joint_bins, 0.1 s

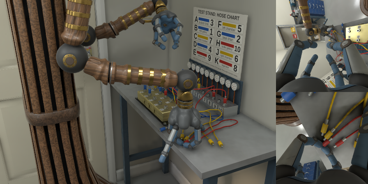R joints 14 -21 6 103 3 -82 44, 340 -359 840, 0 0 -100, 42 -91 0, 1, tips 0 -10 161, 146 0 158, 0 10 161, -142 0 161. L joints -20 -1 9 118 61 -108 -25, 433 -62 1195, -23 -80 -56, -58 57 -58, 52, tips 0 36 178, 36 0 178, 0 -36 179, -36 0 179. Torso joints 678. Camera -202 -1204 1485, 35 86 -38, 92 -39 -3

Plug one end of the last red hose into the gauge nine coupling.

128 128 128 128 128 128 128 1 128 128 128 127 128 129 128 128 128 130 128 130 128 128 128 128 128 128 128 67 128 128 128 128 128 128 128 128 128 128 128 128 128
